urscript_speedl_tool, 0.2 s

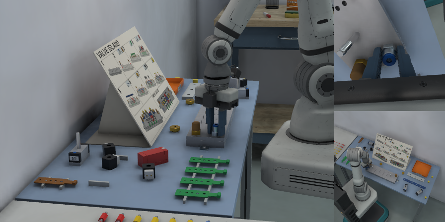R 124 522 1433, 0 100 1, 80 0 -60, 24. Camera 566, -1 31 95, 100 2 0

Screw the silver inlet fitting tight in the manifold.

speedl(in_tool([0.002, -0.001, 0.001, -0.01, 0.02, 0.29]), a=5)
rq_move(255)
